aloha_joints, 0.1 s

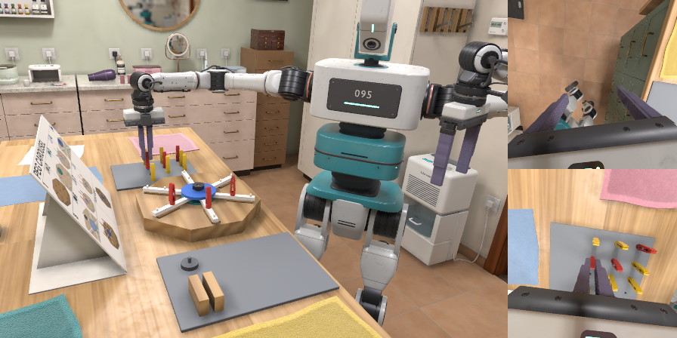R joints 113 103 -108 79 -96 94 -71, 267 -686 940, -1 0 -100, -73 68 1, 11. L joints 112 58 -85 118 112 -106 -54, 364 248 1107, 0 0 -100, 89 -45 0, 115. Torso joints 383. Base. Camera 1314 146 1442, -86 -35 -38, -39 92 5
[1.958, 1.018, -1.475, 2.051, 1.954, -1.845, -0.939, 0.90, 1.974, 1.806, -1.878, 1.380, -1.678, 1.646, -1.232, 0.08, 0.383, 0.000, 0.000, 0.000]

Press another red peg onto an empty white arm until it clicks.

[1.957, 1.019, -1.475, 2.051, 1.954, -1.844, -0.940, 0.90, 1.980, 1.793, -1.801, 1.407, -1.683, 1.723, -1.218, 0.00, 0.383, 0.000, 0.000, 0.000]
